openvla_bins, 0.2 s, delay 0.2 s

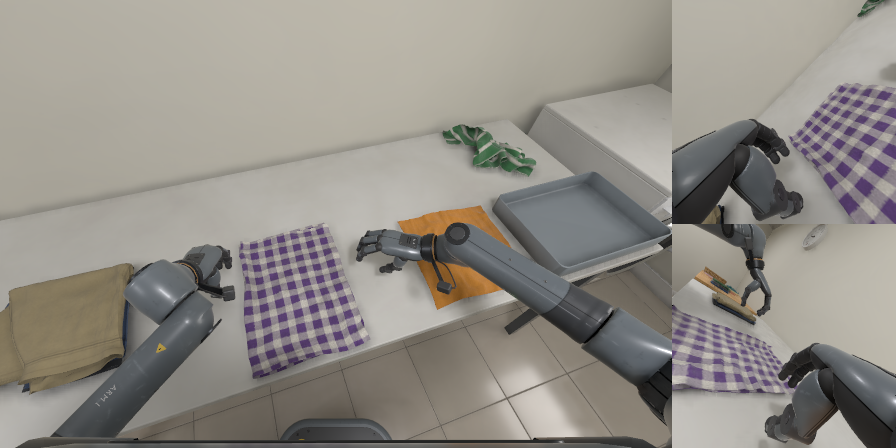R 93 95 735, -45 46 76, -82 -55 -15, 51, tips 17 13 123, 27 81 125, 6 81 125, -16 81 121. L -255 121 649, -2 57 82, 8 82 -57, 51, tips 17 -13 123, 27 -81 124, 6 -81 125, -16 -81 121. Base. Head 0 52. Camera 1504, 0 -62 -78

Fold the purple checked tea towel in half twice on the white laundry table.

119 127 129 120 147 139 137 128 128 128 128 128 128 128 128 128 128 128 128 134 130 131 126 126 125 137 128 128 128 128 128 128 128 128 128 128 128 128 128 128 128 128 128
